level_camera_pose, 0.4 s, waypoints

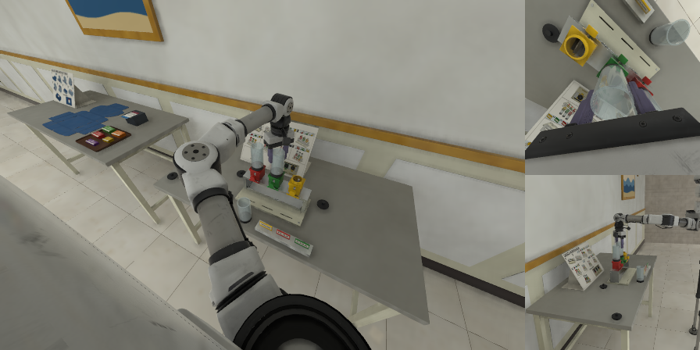R 64 460 590, 0 100 0, -91 0 -42, 57. Base. Head 27 44. Camera 720, 0 69 72, 100 0 0
R516615398500600500409500458057 B500500500 E500500

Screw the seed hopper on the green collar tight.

R516615398500600500404500529049
